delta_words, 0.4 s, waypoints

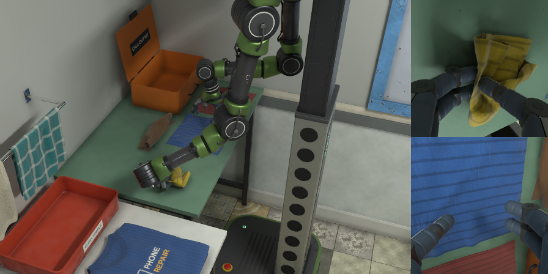R 6 1314 1878, -29 95 11, -89 -31 32, 60, tips 0 -39 146, 12 38 147, -12 38 146. L -136 1368 1524, 16 88 44, 30 -47 83, 0, tips 0 7 141, 12 -10 144, -12 -9 144. Base. Camera 1401, 1 60 80, 100 -1 0

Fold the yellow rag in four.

R right 0 open 1t500500500i500500500m500500500 L left 2 down 2 near 6 tipnear 1t500485492i500514494m500513494 B500500500
